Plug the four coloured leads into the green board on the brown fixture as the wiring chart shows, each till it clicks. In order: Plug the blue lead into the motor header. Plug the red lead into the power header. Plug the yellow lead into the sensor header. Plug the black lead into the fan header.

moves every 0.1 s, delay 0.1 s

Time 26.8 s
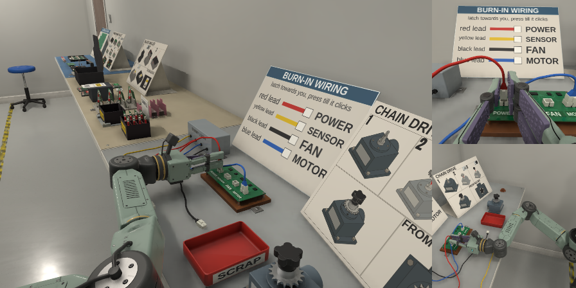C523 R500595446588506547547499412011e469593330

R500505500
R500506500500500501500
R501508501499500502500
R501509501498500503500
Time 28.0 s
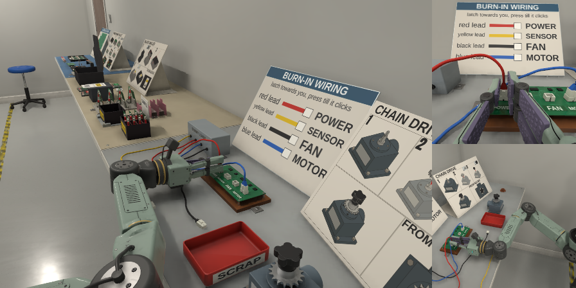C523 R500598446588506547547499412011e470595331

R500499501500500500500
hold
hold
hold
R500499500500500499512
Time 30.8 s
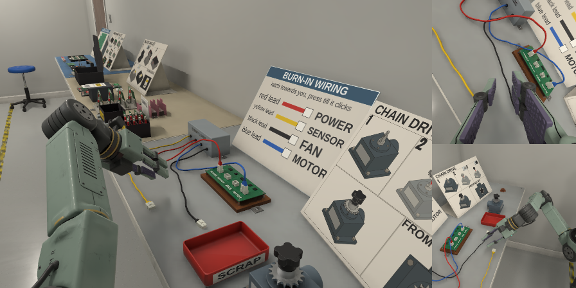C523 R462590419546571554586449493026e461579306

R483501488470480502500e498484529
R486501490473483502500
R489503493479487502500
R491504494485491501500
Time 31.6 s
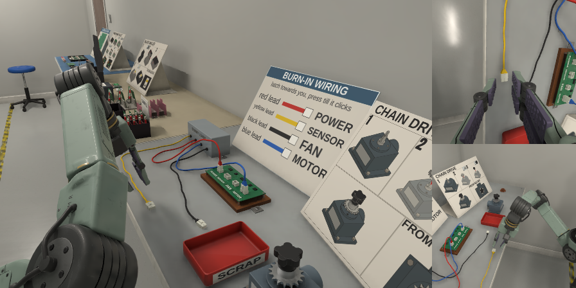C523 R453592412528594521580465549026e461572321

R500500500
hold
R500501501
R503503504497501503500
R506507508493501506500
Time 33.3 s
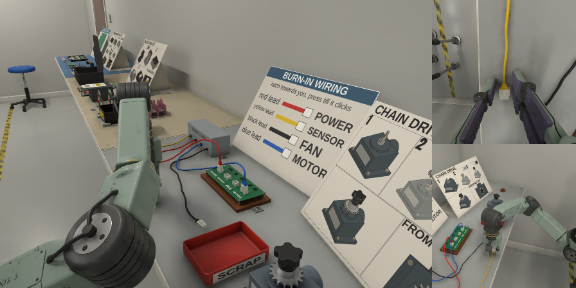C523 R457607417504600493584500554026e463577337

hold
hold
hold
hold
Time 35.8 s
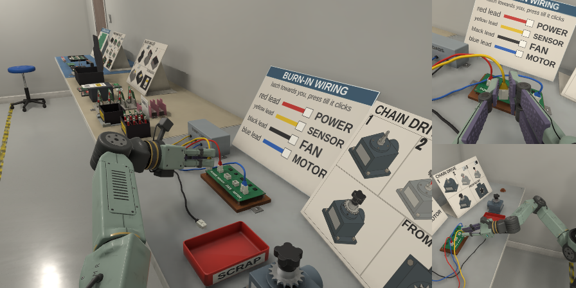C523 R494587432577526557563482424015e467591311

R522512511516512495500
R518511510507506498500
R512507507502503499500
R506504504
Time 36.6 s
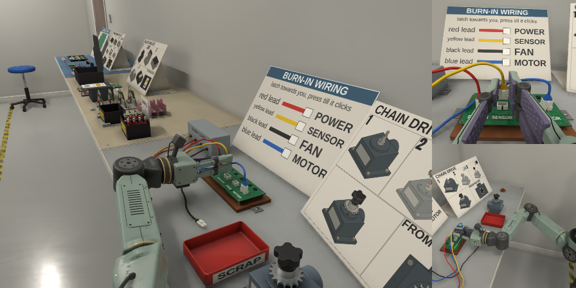C523 R505593437588507546546498411015e471601321

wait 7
R500502500
R500504501501499500500
R500505501
R500505501
R500505500
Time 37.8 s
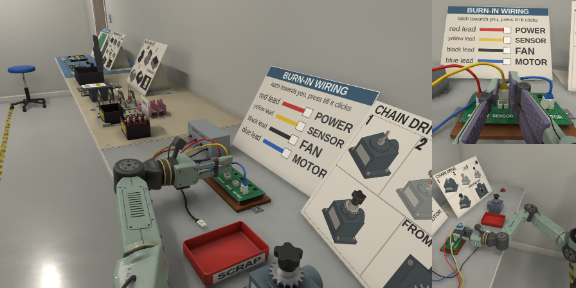C523 R505594437588507547547499412015e471602321

R500505500
R500505500
R500505500500500501500
R500506500
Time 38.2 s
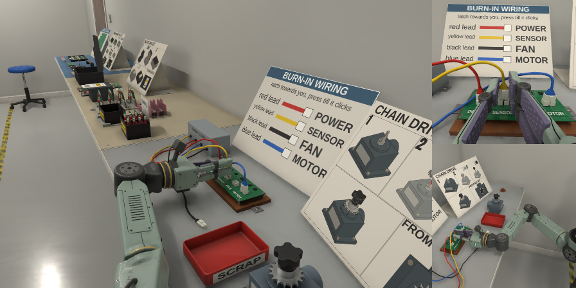C523 R505596437588507547547499412015e471603321

R501507500499500502500e500499499
R501508501e500499500
R501509501498500503500e500499501
R501511501e500501501
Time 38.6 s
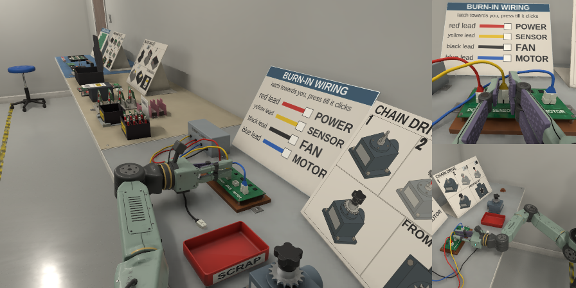C523 R505597437588507547547499412015e471603321

R501511501498500503500
R501511500499500502500
R500508500500500500500e499495499
R500506500500500500500e499493498
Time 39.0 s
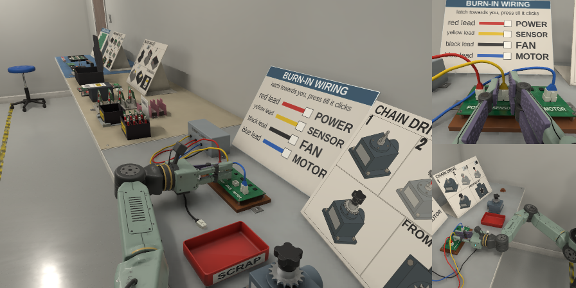C523 R505598437588508547547499412015e471604321

R500503500500500500500e499492498
R500501500e499494500
R500499500
hold
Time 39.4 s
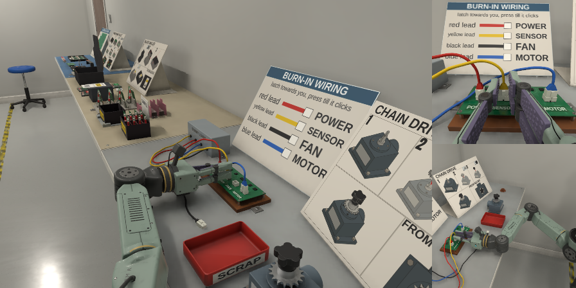C523 R505598437588506547547499412015e471601320

hold
R500499500
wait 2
R500499500500500499512
hold
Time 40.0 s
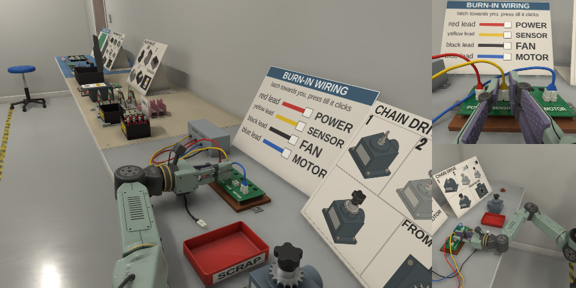C523 R505598437588507547547499412015e471600320

hold
hold
hold
hold
R495499497500500500495
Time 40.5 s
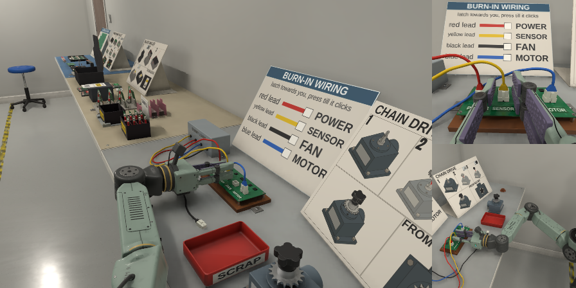C523 R505598437588507547547498412027e471600320

R489496492
R479492482496498500500
R472490473490494501500
R473489468480488501500e483470453
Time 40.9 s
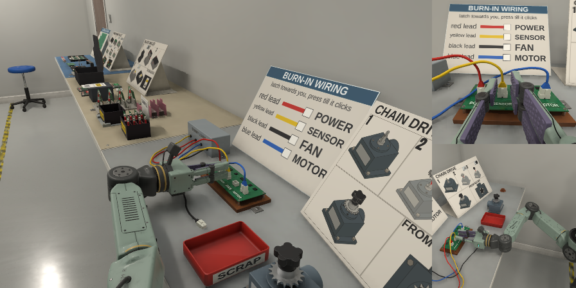C523 R500596434588508548548497412022e470599317

R478491469471483502500e475462446
R483493471466481502500e471462449
R485493471464480502500e477478461
R487494472464479502500e482486472
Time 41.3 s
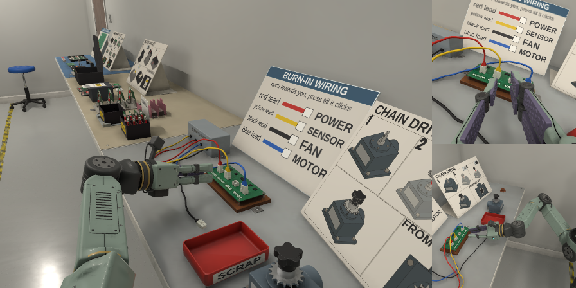C523 R490593421576529558565469430022e461586297

R488495473465478503500e487489483
R489495474464478503500e496493498
R491496475463478503500e501491510
R492498478462478503500e508493523
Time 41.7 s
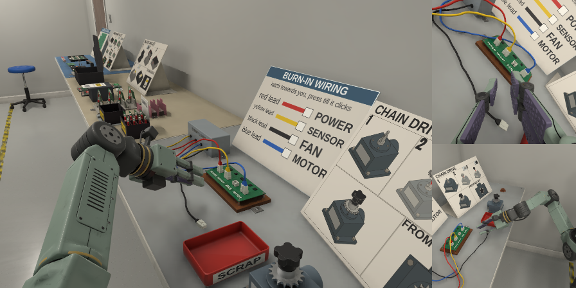C523 R485591410558560555580447474022e456581290

R493499480463478502500e508489529
R494502484466480502500e504484529
R496502487469482502500
R497503490475486502500
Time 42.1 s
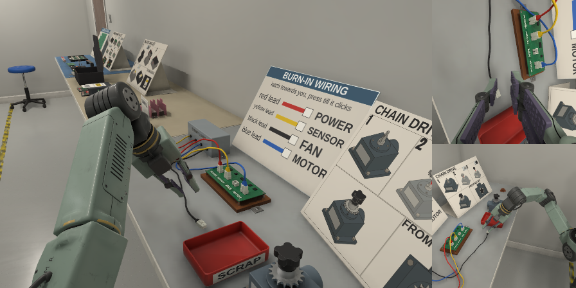C523 R482590401541585533582450527022e458577299

R498505492482490501500
R499505495490495500500
R500504498
R500502500499500500500
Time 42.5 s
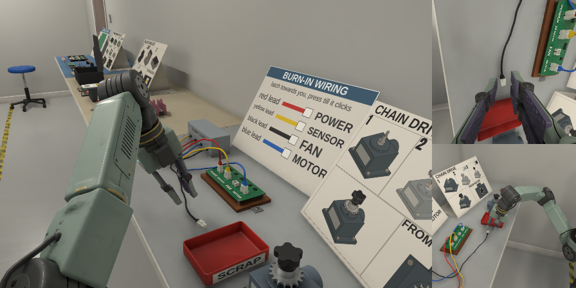C523 R481592398536592515577461551022e458572306

hold
R500500500
hold
R501500500
R505503501498499503500
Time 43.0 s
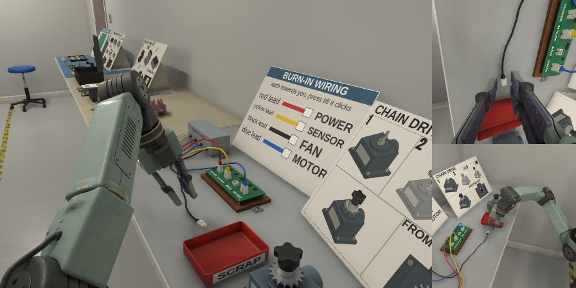C523 R481593398536592514577462551022e458572306

R509507502494498508500
R512511503489496514500
R513513503486495518500
R512518503487495518500
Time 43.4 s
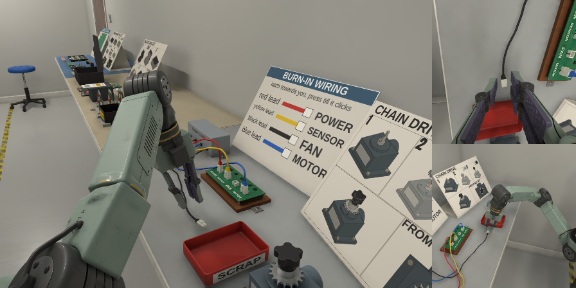C523 R485596399522597505579479557022e460572311

R509522501489496514500
R505524500494498508500
R503521500498499502500
R501514500
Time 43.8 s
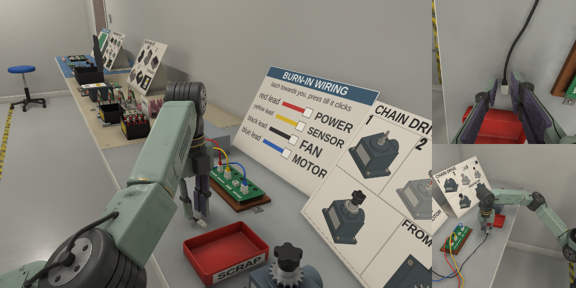C523 R488605399505600494578500562022e463576322

R500507500
R500502500
R500501500500500500477
R500500500
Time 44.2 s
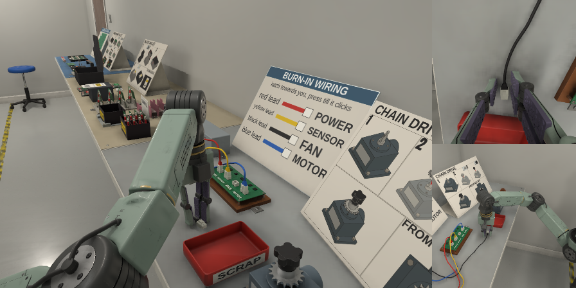C523 R489607399505600494578500562022e464578321

hold
hold
hold
hold
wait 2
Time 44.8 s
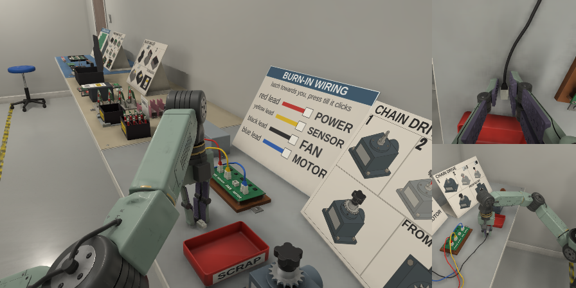C523 R489607399505600494578500563014e464578321

hold
hold
hold
hold
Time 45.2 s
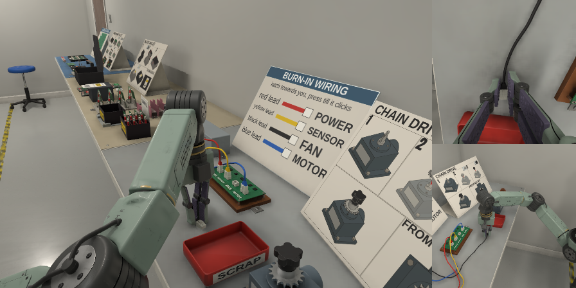C523 R488607399505600494578500563011e464578321

R500494500
R501487502501501500500
R503475507507506498500
R506468512515512497500
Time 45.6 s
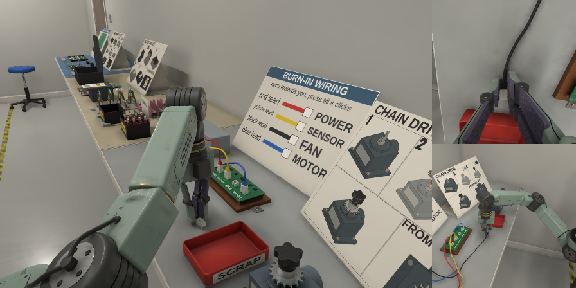C523 R489605399505600494578500562011e463577322

R508468514524518495500
R510475514529522494500
R511481515532525493500
R511484516533525493500
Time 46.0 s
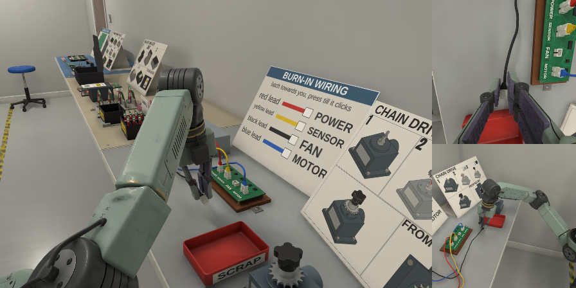C523 R492593405514597521590479539011e462575315

R511488517533525493500e499521463
R511490516533525493500e499522467
R511493517533526492500e498520471
R511495517533525492500
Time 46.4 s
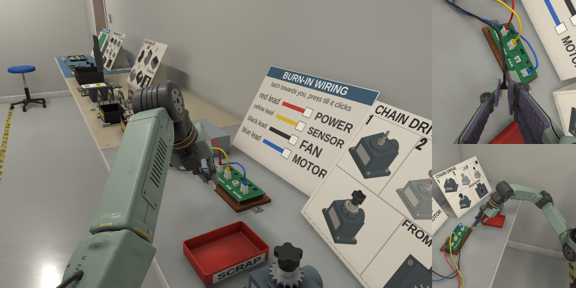C523 R497588411537577552592462491011e461582300

R511499517533525492500
R510502516533525493500e506521497
R509505515533525493500e513528510
R510507516533524492500
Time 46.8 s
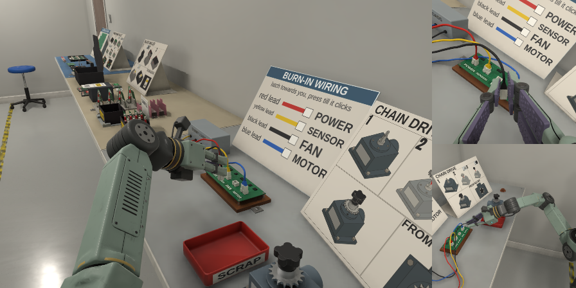C523 R501586418565545562576468444011e461589294

R511508516530522492500
R511509516526520494500
R512511515517514496500
R512511513509507498500
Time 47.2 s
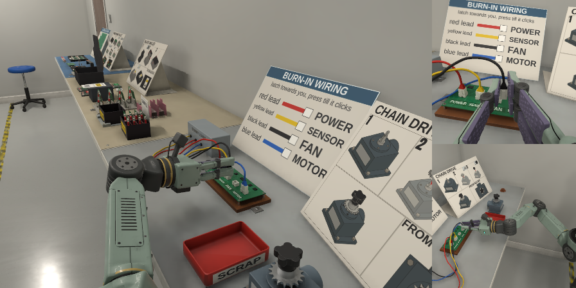C523 R506589424585513550552492415011e468601306

R510508508503503499500
R505505503
hold
hold
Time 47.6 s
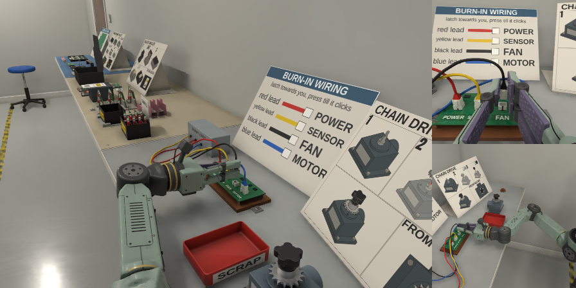C523 R510593428589508545545498411011e470606313

R500500500
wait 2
R500502501500499500500
R499504502
R499505501e500500498
R500505500e500501498
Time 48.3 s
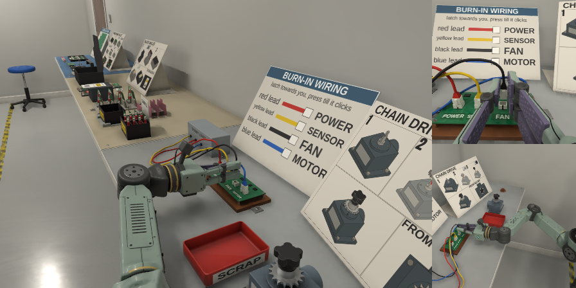C523 R510593428588508546546498411011e470606312

R500505500e500501498
R500505500
R500504500
R500505500
